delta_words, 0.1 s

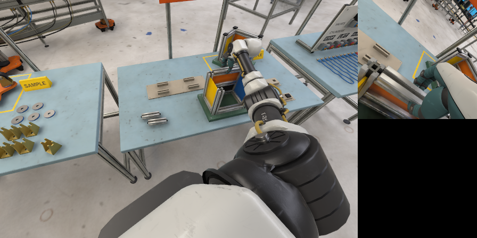R 277 533 725, 3 100 5, -27 -4 96, 22, tips 15 27 124, 24 64 125, 6 64 126, -10 43 55, -22 42 50. Base. Head -35 55. Camera 766, 0 82 57, 100 0 0

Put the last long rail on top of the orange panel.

R down 9 tipaway 0 close 14t501517495i499491497m500491496r500499500l500500500 B500500500 E500500
